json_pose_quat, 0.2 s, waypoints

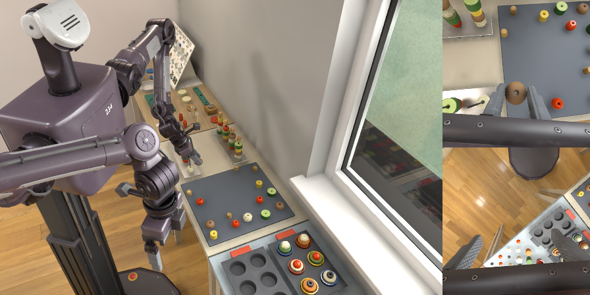R 389 -213 478, 0 0 -100, 0 100 0, 110. L 240 411 152, 44 23 -87, 47 -88 1, 34. Base. Camera 636 -639 1166, -21 73 -65, 96 27 0
{"right": {"position": [0.389, -0.213, 0.478], "rotation": [0.001, 0.000, -1.000, 0.000], "gripper": 0.110}, "left": {"position": [0.240, 0.411, 0.152], "rotation": [0.059, -0.937, -0.235, -0.251], "gripper": 0.034}, "base": [0.000, 0.000, 0.000]}

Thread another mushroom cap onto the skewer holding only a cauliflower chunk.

{"right": {"rotation": [0.000, 0.000, -1.000, 0.000]}, "left": {"position": [0.203, 0.443, 0.166], "rotation": [0.078, -0.922, -0.287, -0.247], "gripper": 0.032}}
